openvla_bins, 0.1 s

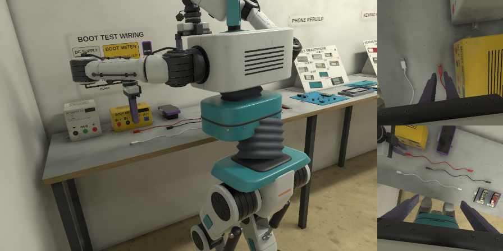R 31 -259 1071, 8 94 34, 85 -24 47, 128. L -250 -26 1188, 8 94 34, -43 -27 86, 22. Base. Camera 424, -8 -94 -34

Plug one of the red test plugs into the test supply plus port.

128 128 128 128 128 128 255 128 136 131 128 128 128 43 128 128 128
